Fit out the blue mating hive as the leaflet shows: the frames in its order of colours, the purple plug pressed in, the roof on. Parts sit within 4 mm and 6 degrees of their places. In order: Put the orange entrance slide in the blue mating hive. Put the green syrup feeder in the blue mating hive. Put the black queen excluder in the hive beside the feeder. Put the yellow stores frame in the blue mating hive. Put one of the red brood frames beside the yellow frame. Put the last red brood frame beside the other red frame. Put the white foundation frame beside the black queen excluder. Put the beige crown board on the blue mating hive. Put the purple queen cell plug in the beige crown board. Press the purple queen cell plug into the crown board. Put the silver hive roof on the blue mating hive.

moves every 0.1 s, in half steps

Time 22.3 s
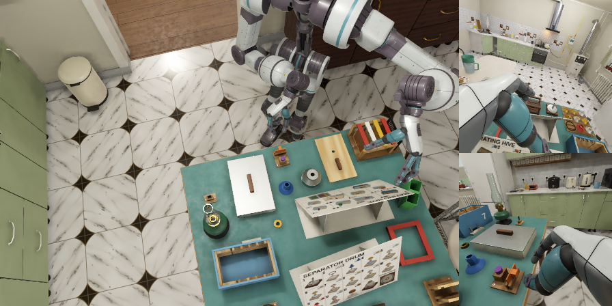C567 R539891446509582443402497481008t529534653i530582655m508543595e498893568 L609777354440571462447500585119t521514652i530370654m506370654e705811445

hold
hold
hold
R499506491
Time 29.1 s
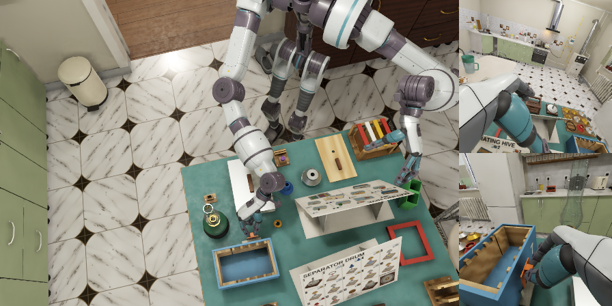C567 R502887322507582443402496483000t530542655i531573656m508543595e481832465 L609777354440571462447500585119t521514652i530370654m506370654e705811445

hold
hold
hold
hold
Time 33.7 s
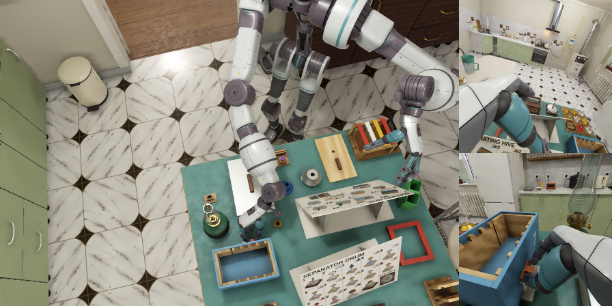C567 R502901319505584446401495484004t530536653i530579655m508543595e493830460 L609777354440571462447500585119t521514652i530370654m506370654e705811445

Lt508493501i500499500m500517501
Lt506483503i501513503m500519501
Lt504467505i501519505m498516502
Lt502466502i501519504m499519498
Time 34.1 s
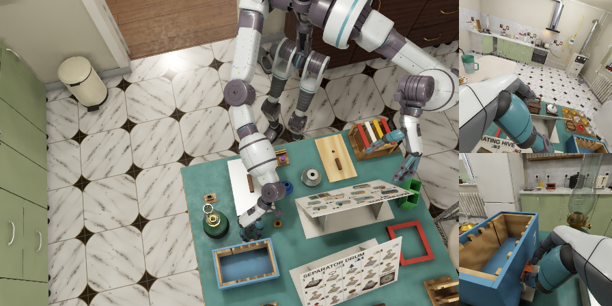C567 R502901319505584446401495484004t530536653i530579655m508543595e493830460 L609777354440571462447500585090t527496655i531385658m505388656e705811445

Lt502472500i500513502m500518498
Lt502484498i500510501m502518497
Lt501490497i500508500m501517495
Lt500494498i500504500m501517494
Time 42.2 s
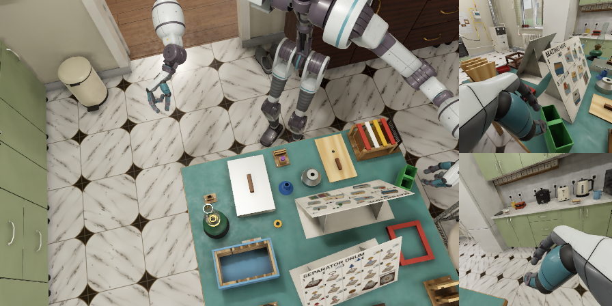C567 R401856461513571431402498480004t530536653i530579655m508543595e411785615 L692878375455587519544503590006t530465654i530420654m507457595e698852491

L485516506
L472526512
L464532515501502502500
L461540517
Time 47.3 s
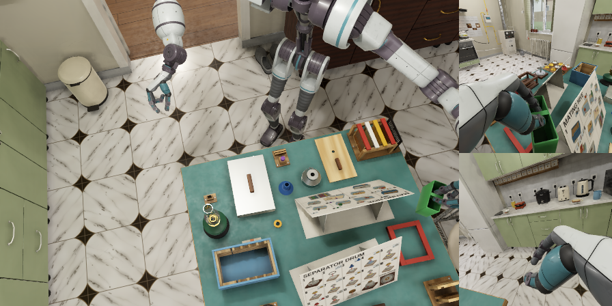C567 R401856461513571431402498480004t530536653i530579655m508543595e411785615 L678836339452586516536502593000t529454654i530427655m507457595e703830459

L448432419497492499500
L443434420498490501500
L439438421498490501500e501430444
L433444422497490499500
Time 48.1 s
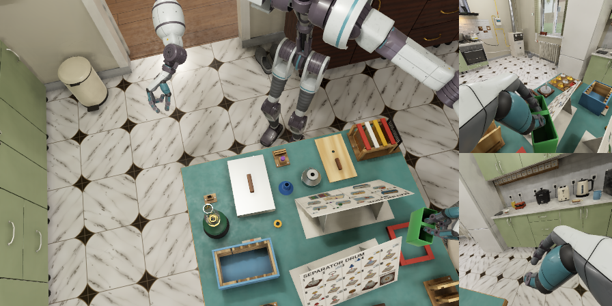C567 R401856461513571431402498480004t530536653i530579655m508543595e411785615 L653814310452587511526502597000t529454654i531427655m507457595e702799435

L439476452497492502500
L455482465
L471490479497496502500e500452493
L480496485498496501500e496474491
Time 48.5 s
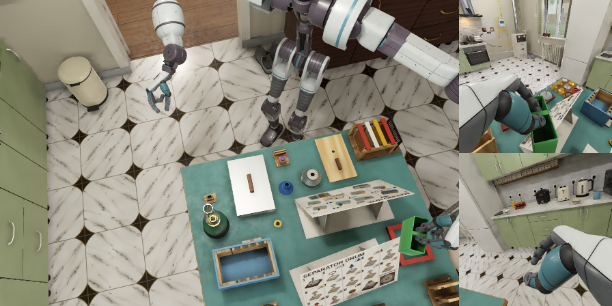C567 R400856461513571431402498480004t530536653i530579655m508543595e411785615 L643810302451587509522503597000t529454654i531427655m507457595e701784431

L480496485e490500490
L479494483498498501500e485520486
L480496485498498501500e482530481
L480496485e479534480
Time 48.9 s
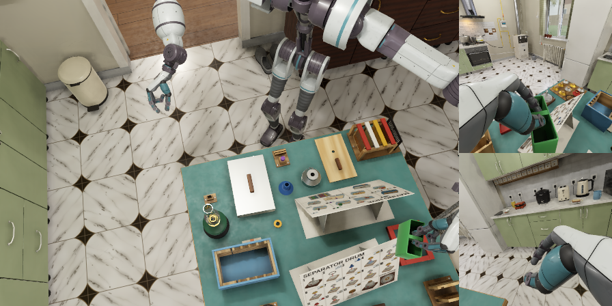C567 R401856461513571431402498480004t530536653i530579655m508543595e411785615 L639809298450587507520504598000t529454654i531427655m507457595e698787428

L481494486500498500500e478536481
L478494486e474532476
L464490476500496500500e456548464
L445484462500494500500e431562445
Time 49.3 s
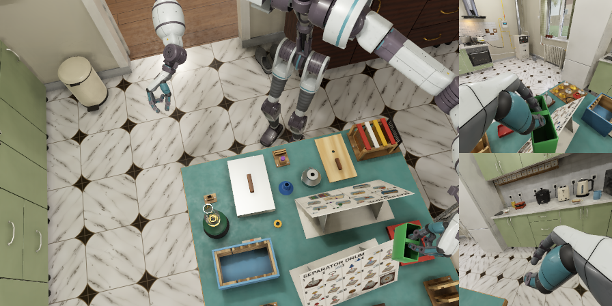C567 R401856461513571431402498480004t530536653i530579655m508543595e411785615 L634807295450586506519504598000t529454654i531427655m507457595e692794423

L426488451500492500500e408570432
L410488445499492498500e402554431
L397488444499492498500
L394488447499490498500
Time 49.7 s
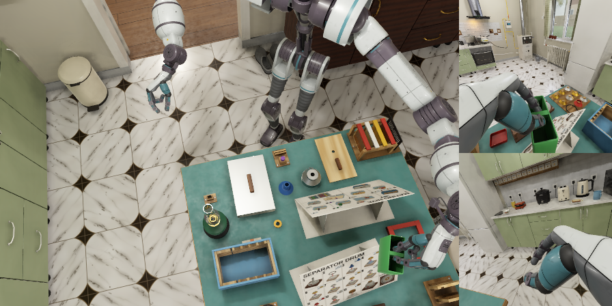C567 R401856461513571431402498480004t530536653i530579655m508543595e411785615 L616804284450586504514504599000t529454654i531427655m507457595e674805410

L395488448497490499500
L394494451497490499500
L391502453500490500500
L389506454500490500500
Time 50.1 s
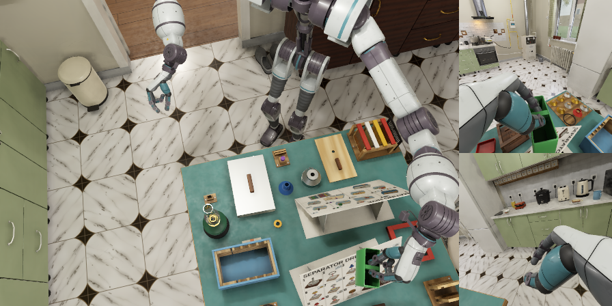C567 R401856461513571431402498480004t530536653i530579655m508543595e411785615 L598803276450587500508504600000t529454654i531427655m507457595e656805400

L388506456497490499500
L386508461497490499500
L387514466497490499500
L388516470497490499500
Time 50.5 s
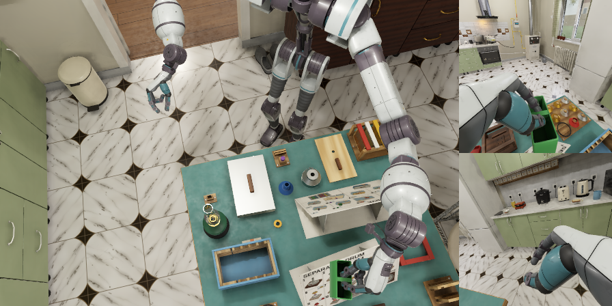C567 R401856461513571431402498480004t530536653i530579655m508543595e411785615 L572804266450586497501505600000t529454654i531427655m507457595e638805393

L387520473497490499500
L385524474500490500500
L383530478500490500500
L383532485498490501500
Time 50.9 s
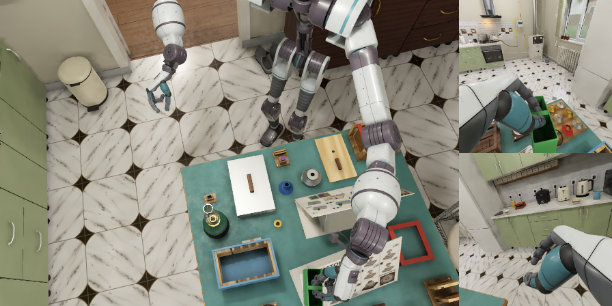C567 R401856461513571431402498480004t530536653i530579655m508543595e411785615 L552807262450586494496505600000t529454654i531427655m507457595e621804389

L385536491497490499500
L387538494497490499500e425500496
L388542496499490498500e424500498
L391548504499490498500e426506502
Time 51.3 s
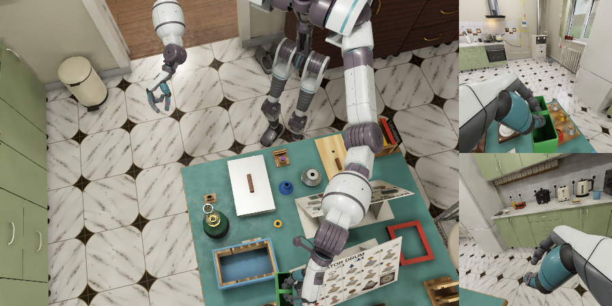C567 R401856461513571431402498480004t530536653i530579655m508543595e411785615 L527815260451586489489506599000t529454654i531427655m507457595e605804389

L391556511500490500500e430516507
L394554514498490501500
L398558521498490501500
L405564531499492498500
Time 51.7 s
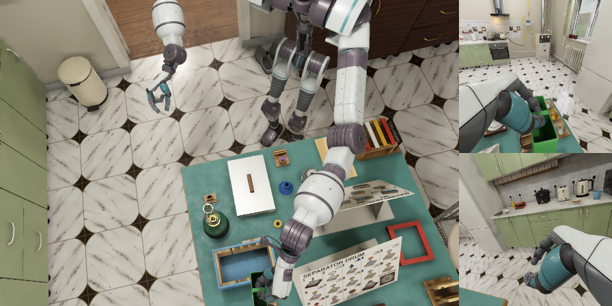C567 R401856461513571431402498480004t530536653i530579655m508543595e411785615 L505826263451586486482506598000t529454654i531427655m507457595e590807391

L408566539499492498500
L413566542499492498500
L419572548500492500500
L429572556500494500500
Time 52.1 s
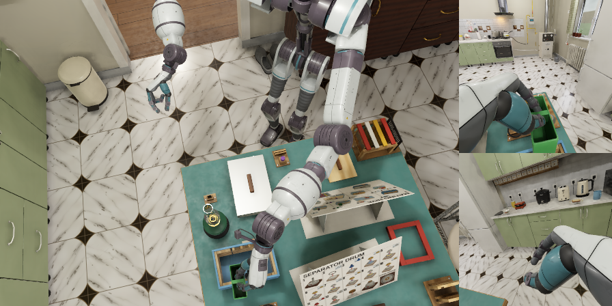C567 R401856461513571431402498480004t530536653i530579655m508543595e411785615 L488839271453586483477507597000t529454654i531427655m507457595e581814395

L441568559500494500500e489550522
L452560554e494542519
L462548543500496500500
L471536532
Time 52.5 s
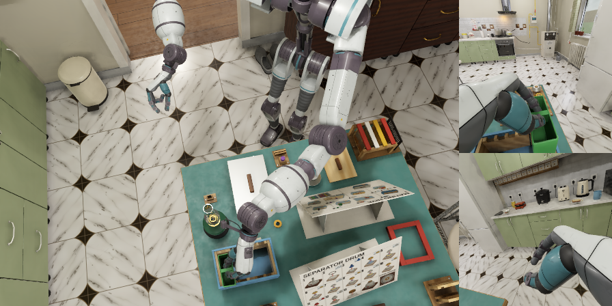C567 R401856461513571431402498480004t530536653i530579655m508543595e411785615 L477852282453586481474507596000t529454654i531427655m507457595e578823399

L481524522
L492512510500500500500
hold
hold
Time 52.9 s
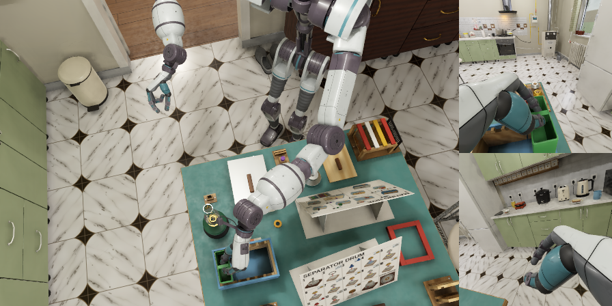C567 R400856461513571431402498480004t530536653i530579655m508543595e411785615 L475855285453586481473507596000t529454654i531427655m507457595e577825400

hold
L499506513491500497500
L499514523482498495500
L500524524482500495500
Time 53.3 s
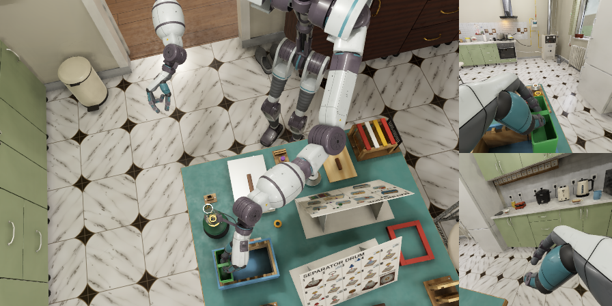C567 R401856461513571431402498480004t530536653i530579655m508543595e411785615 L475856287454586477473511596000t529454654i531427655m507457595e580829401

L500522514488500496500
L499518506493500497500
L498518504
L498512504
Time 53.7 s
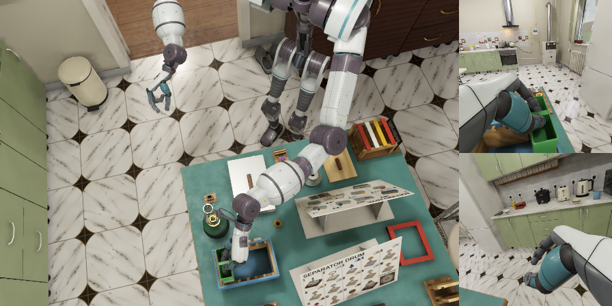C567 R401856461513571431402498480004t530536653i530579655m508543595e411785615 L475861289456585471474519595000t529453654i531427655m507457595e581833403

L499508506
L499506506
L501504504
L500502500503500501500
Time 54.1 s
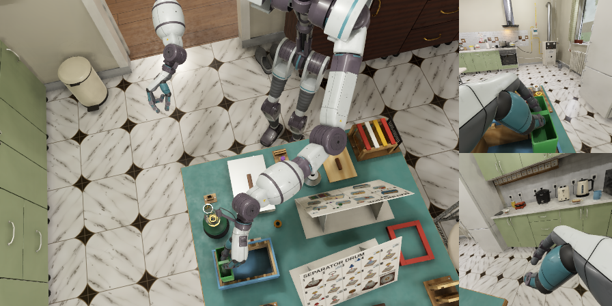C567 R401856461513571431402498480004t530536653i530579655m508543595e411785615 L474862290456585471473519595000t529453654i531427655m507457595e581834404

L502502496506500501500
L500502493507500503500
L501502494507500503500
L503506493506500501500
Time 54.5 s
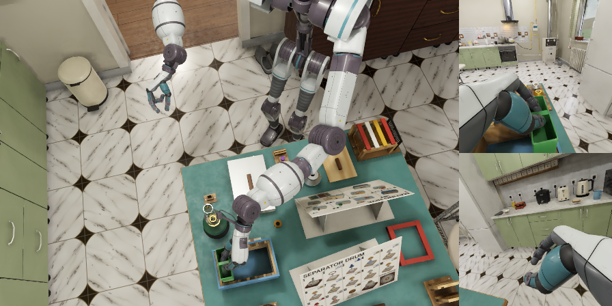C567 R401856461513571431402498480004t530536653i530579655m508543595e411785615 L474863289455586474473515595000t529453654i531427655m507457595e580832403

L503508493506500501500
L502512492506500501500
L503512493
L501508497503500501500
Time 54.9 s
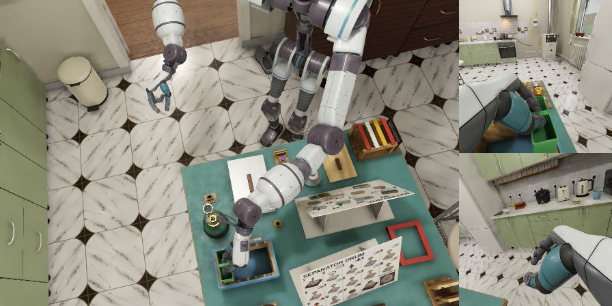C567 R401856461513571431402498480004t530536653i530579655m508543595e411785615 L475865288455586477473511596000t529453654i531427655m507457595e579831403

hold
hold
L500498500
hold
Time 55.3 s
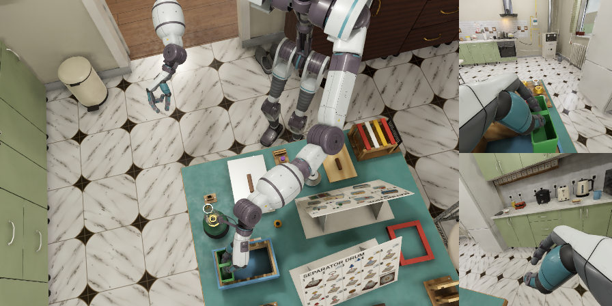C567 R401856461513571431402498480004t530536653i530579655m508543595e411785615 L475865288455586478473510596000t529453654i531427655m507457595e578831403

L500506500
L500518500
L500534500
L498546501e496508505
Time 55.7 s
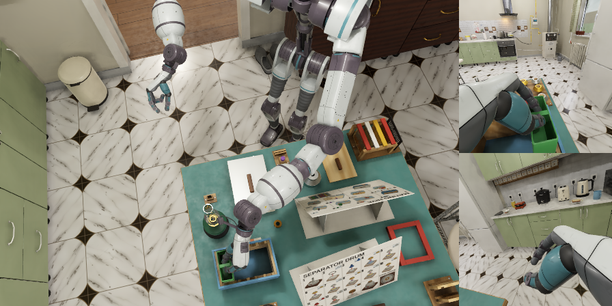C567 R401856461513571431402498480004t530536653i530579655m508543595e411785615 L475870288455586478473510596000t529453654i531427655m507457595e578832404

L498554501
L500558500497500499500
L500558500
L500552500
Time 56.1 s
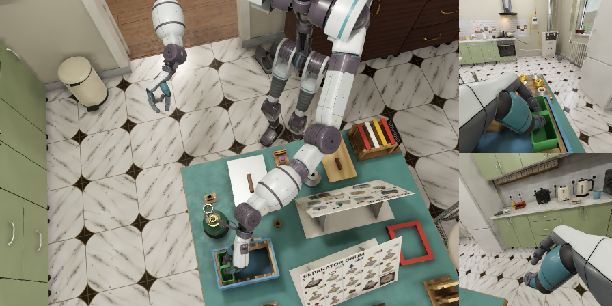C567 R401856461513571431402498480004t530536653i530579655m508543595e411785615 L475882287455586477474511596000t529453654i531427655m507457595e576835406

L497542499
L496534501
L496526501
L498518501
